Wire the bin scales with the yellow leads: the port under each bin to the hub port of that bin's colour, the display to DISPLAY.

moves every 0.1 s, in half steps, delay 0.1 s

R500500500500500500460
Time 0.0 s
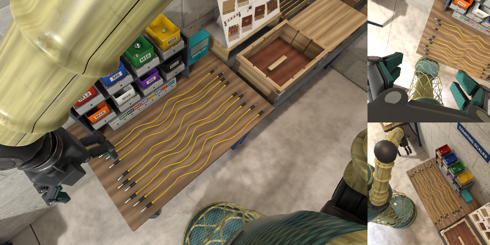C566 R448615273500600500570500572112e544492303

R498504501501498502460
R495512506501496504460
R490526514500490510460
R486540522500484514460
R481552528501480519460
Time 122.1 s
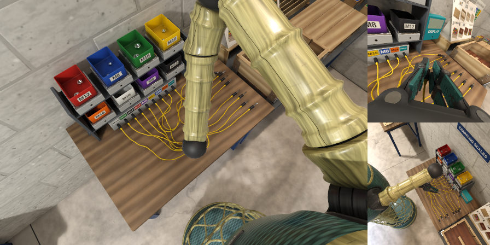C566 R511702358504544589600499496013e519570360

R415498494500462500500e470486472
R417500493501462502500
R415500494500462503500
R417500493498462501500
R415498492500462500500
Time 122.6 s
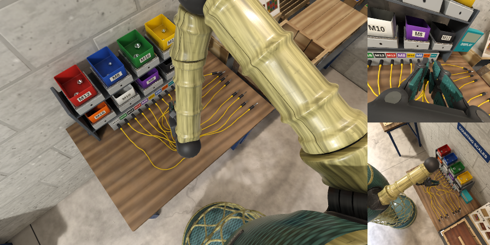C566 R487702356472544585595500531013e510565351

R417498493500466500500
R418500495500470500500
R418500495500474500500
R419500494498478501500
R428498495497484500500
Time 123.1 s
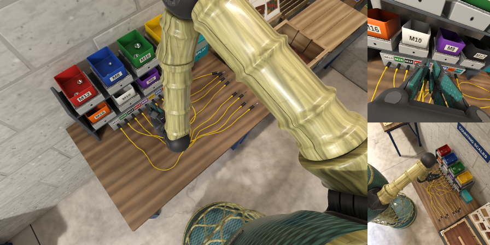C566 R464702355449544574582500557013e504562344

R440498496499488498500
R458500496500492500500e495500496
R473500497500494500500
R487500499
hold
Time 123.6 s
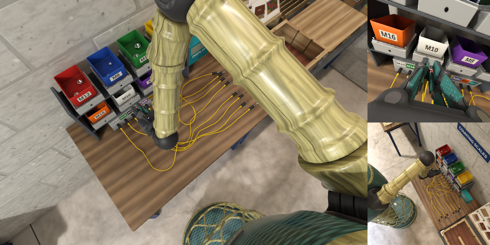C566 R451702354443545569577500564013e501561341

hold
hold
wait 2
R498508504
R493516507
R488526514
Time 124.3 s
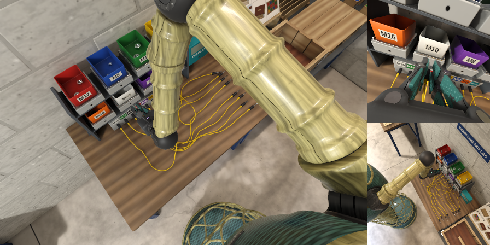C566 R451703354443545569577500564013e501561341

R484532519500498500500
R484526519
R486514518
R487504516
R487502516
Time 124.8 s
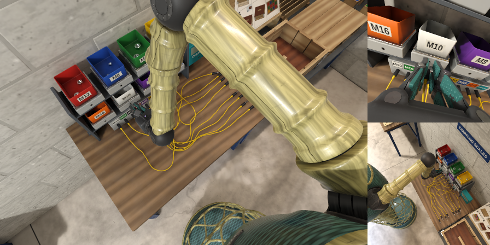C566 R446709359442545568576500565013e500567343

R484500519501500502500
R481500521
R479498525501500502500
R477498526
R479498525
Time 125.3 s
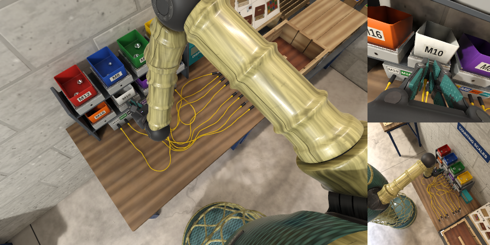C566 R442709364442545568576500565013e500568343

R482498520504500502500
R484498519
hold
hold
R495498506
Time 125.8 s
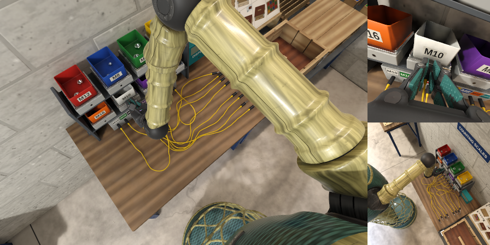C566 R441709365442546568576500565013e500567343

R502498496
R504498495
R504498495
hold
hold
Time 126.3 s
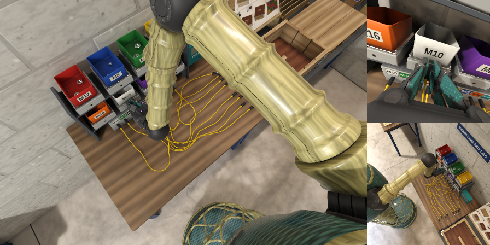C566 R441709365442543569576500565013e499568343

R502498499
hold
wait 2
R500500500
hold
hold
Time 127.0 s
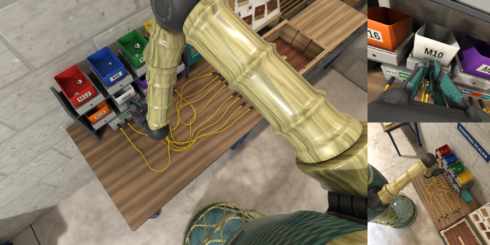C566 R442709365441543569576500565013e500568343

hold
R500500500500500500512
hold
hold
hold
R500496497
